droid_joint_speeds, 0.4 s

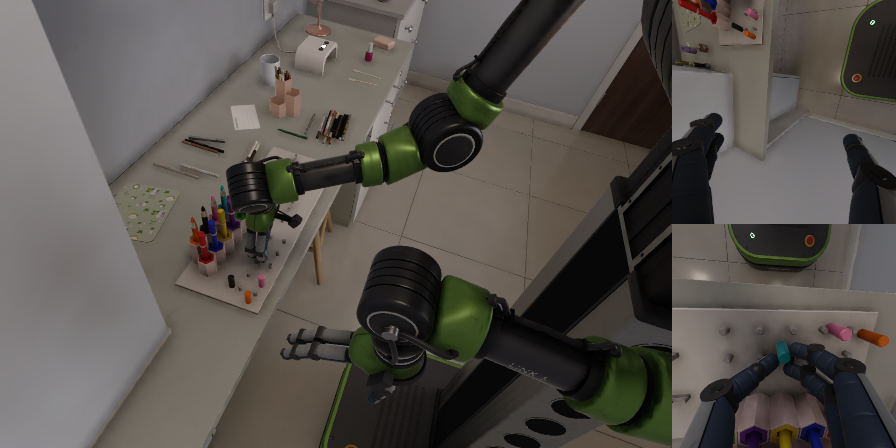R joints -28 14 63 -30 -91 -66, 490 -49 40, -1 12 -99, -12 99 12, 7, tips 0 -14 145, 12 14 146, -12 6 146. L joints 0 -42 140 0 -110 0, 246 222 206, 47 0 -88, -88 0 -47, 126, tips 0 75 145, 12 -74 147, -12 -74 147. Torso joints 740. Base. Camera 231 463 785, 13 -65 -75, -95 -31 11

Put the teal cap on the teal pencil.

[0.01, -0.06, 0.34, -0.02, -0.23, -0.17, 1.00, 0.000, 0.007, -0.004, 0.000, -0.007, -0.004, 0.000, -0.010, 0.000, 0.00, 0.00, 0.00, 0.00, 0.00, 0.00, 0.00, 0.000, 0.000, 0.000, 0.000, 0.000, 0.000, 0.000, 0.000, 0.000, 0.000, 0.000, 0.000, 0.000]
